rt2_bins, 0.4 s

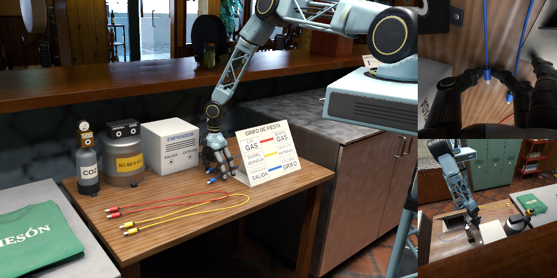R 734 -181 23, 3 0 -100, -99 11 -3, 14, tips 0 -20 175, 30 100 174, 0 17 177, -30 98 175. Base. Camera -38 1040 716, 51 -78 -36, -83 -55 3

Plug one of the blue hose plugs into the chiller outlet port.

0 128 128 130 128 129 155 228 128 127 128 128 128 128 128 129 128 128 128 128 128 128 128
